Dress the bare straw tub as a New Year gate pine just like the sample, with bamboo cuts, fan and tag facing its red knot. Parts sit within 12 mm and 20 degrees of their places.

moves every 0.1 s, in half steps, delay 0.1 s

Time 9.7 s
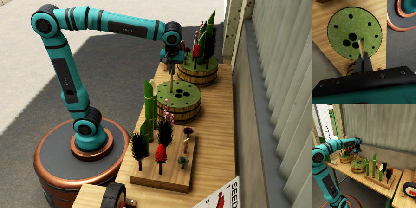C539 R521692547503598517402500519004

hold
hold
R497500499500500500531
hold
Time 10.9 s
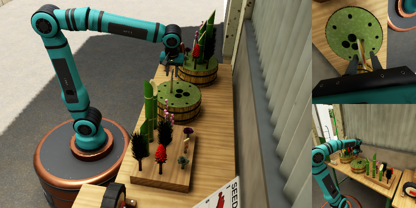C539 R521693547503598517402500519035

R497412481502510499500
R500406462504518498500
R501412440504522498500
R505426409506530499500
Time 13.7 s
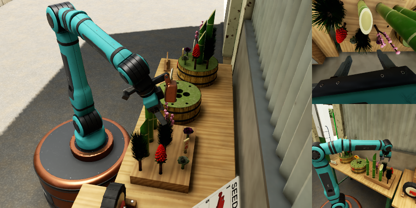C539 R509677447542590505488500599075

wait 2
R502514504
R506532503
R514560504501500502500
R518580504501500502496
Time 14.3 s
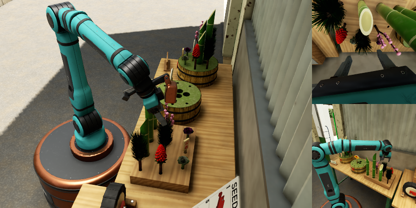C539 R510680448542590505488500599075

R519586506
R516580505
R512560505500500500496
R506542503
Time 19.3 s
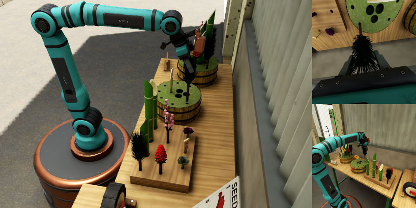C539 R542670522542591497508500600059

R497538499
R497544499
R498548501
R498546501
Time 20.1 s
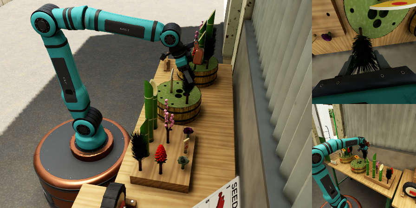C539 R542683522542591496508500600059

hold
hold
R497498499500502500516
hold
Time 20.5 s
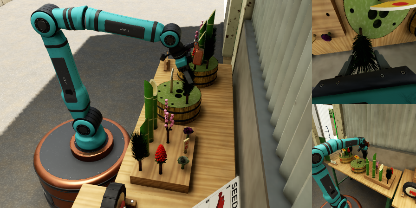C539 R542683522542591496508500600060

hold
R498498501
hold
hold
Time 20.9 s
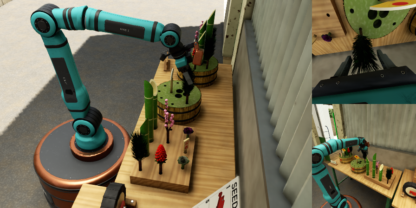C539 R542683522542591496509500600075

hold
R496482500
R489464501
R480440502
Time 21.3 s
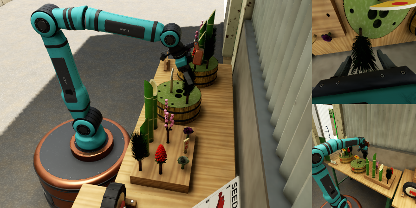C539 R542681522542591496509500600075

R465428503
R440428503
R410434501
R383444493500502500500
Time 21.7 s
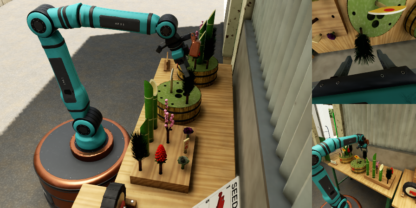C539 R534670523542591496509500600075

R367452481500504500496
R362462464500508500500
R361468450500512500491
R366474434500518500500
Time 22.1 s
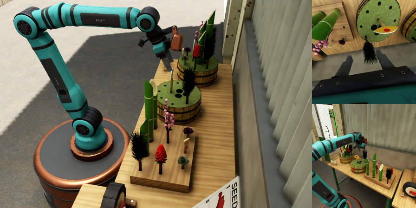C539 R513663518542590495512500599062

R371474422500520500492
R380478409499522503500
R390480398499524503500
R404486386499524503500
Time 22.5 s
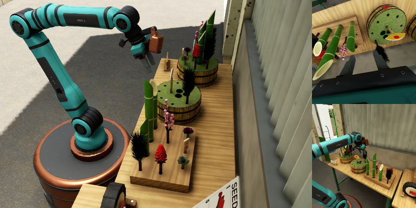C539 R493660505542590491523499597054

R415490378498524501500
R430494367498524501500
R442500361498524501500
R462510355498524501500
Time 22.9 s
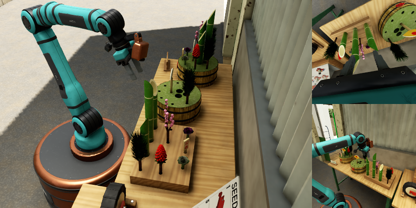C539 R480659482540590485537499593054

R480522351498524501500
R504538361498522501500
R523552376499518503500
R540568406499514503500
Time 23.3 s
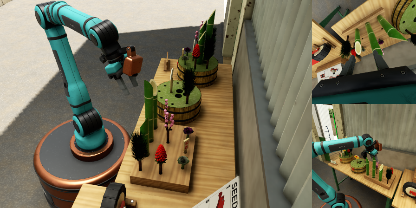C539 R480663463538590481547499588054

R547576431498512501500
R542572459
R530558479
R516534491
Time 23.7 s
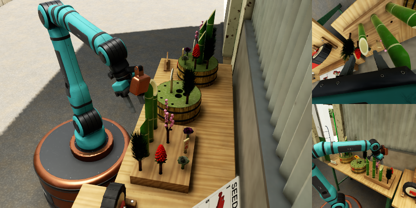C539 R487675454536591478551500586054

R506516499500502500500
R502504499
hold
hold
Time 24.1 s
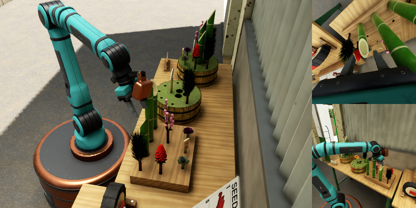C539 R488677454536591478552500585054

hold
R500508500
R504522498
R509546495
R512564493
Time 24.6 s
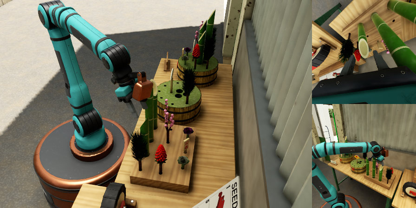C539 R488679453536591478552500585054

R514576492
R513576491500500500493
R511568492
R510558493499500498497
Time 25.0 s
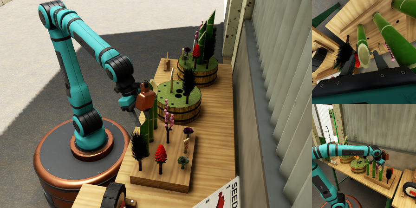C539 R491691452536591478552500586047

R505542497
R504528498
R500516500500500500500
hold
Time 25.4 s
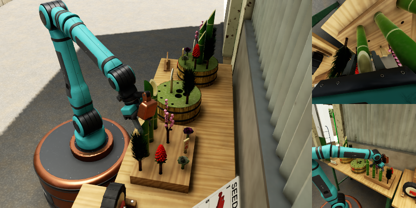C539 R492699451537590478552500586044

hold
R498498501500500500493
hold
R498498501500500500493
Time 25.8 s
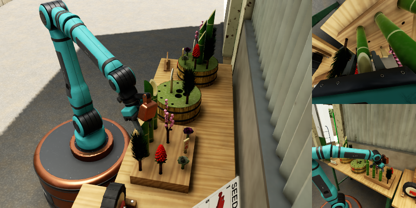C539 R492699451536591478552500586037

hold
R498498501500500500493
hold
R498498501500500500493
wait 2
R498486501
R498474501
R498458501
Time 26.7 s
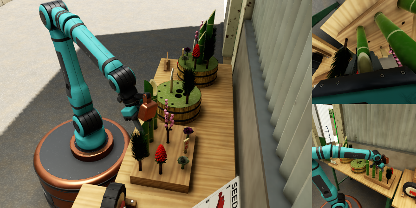C539 R492699451536591478552500586035

R498448501
R498436501
R496426500
R479416500
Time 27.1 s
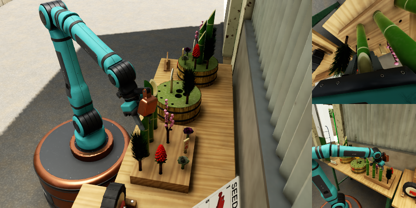C539 R492691451536591478552500586035

R462406500
R443394504
R432382510
R430374518
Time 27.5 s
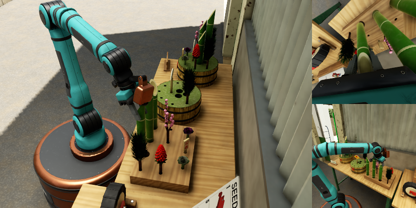C539 R486676451536591478552500586035

R433368527
R441368541500498500500
R449368553500496500500
R464372568500494500500
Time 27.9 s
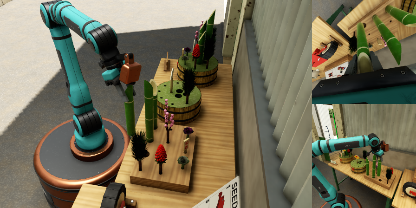C539 R476655456536591478551500586035

R478378580500492500500
R494386594500492500500
R509396604500490500500
R527408613500490500500
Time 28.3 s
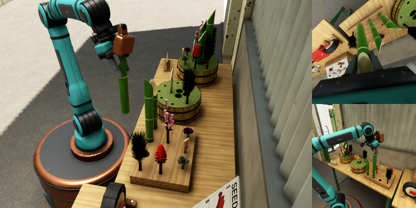C539 R473635469537591480548500588035

R541418617502488499500
R552432617501488497500
R560444615501488497500
R565456610502488499500
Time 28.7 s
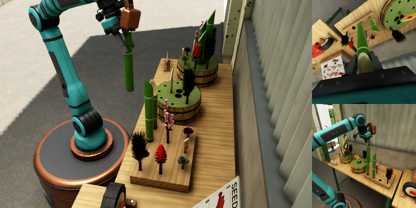C539 R479623487538591481543501590035

R570462608502488499500
R578470606502488499500
R583476607502488499500
R592484610502488499500
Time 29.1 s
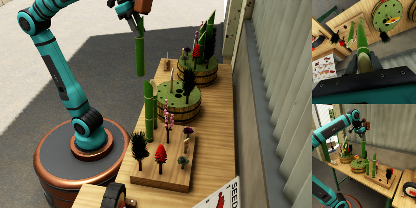C539 R490616505539591484537501593035

R597490611502486499500
R603498610502486499500
R609506607502486499500
R611518603502488499500
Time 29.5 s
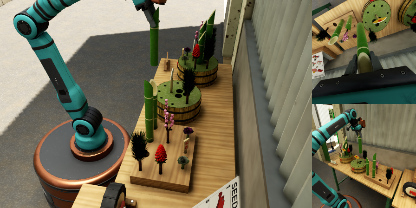C539 R506615522540591487531501595035

R613532594502488499500
R603550580502490499500
R589568559502490499500
R570590537500492500500
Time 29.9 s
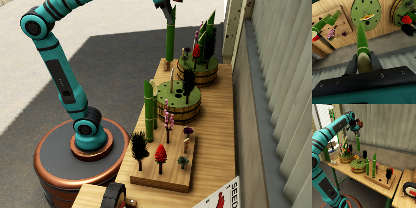C539 R523620536541591489525500597035

R550612516499492498500
R531632503499492498500
R516642496
R507642492502496499500
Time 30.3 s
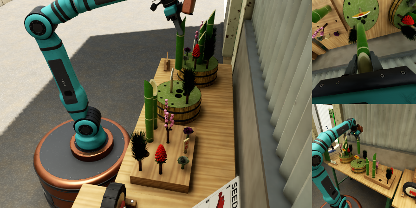C539 R531638540542590491520500598035

R500634491
R499614494
R496586497
R497556499
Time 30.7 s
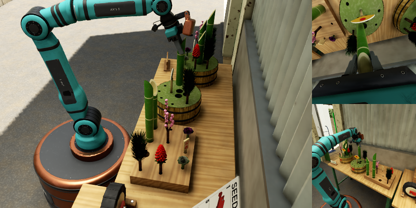C539 R532660538542590492519500598035

hold
R497510499
hold
hold
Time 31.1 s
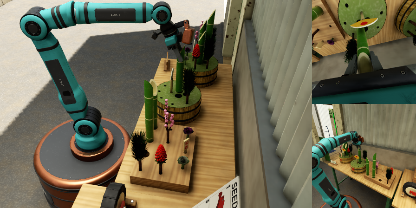C539 R532665538542590492519500598035

hold
R498510501
R497522499
R497534499
R497538499
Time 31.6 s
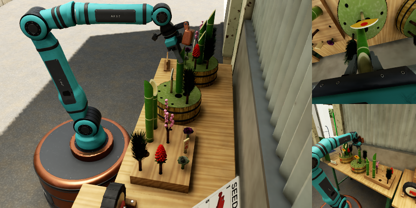C539 R532668538542590492519500598035

R497536499
R497536499
R497538499
R497542499
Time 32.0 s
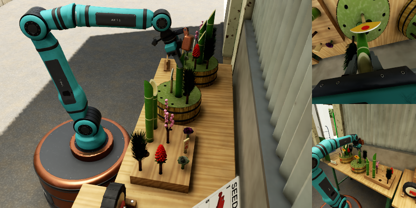C539 R532675538542590492519500598035

R498546501
R498546501
R498538501
R497528499
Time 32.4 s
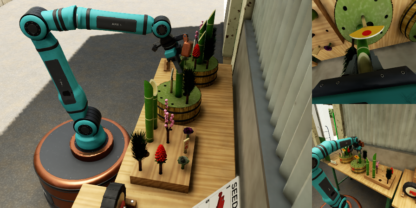C539 R532682538542590492519500598035

hold
hold
hold
hold
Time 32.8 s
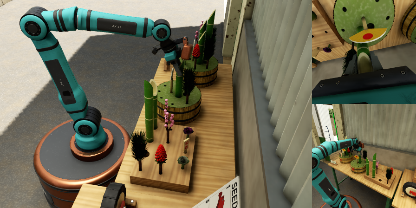C539 R532684538542590492519500598035

R498498501500500500517
hold
hold
hold
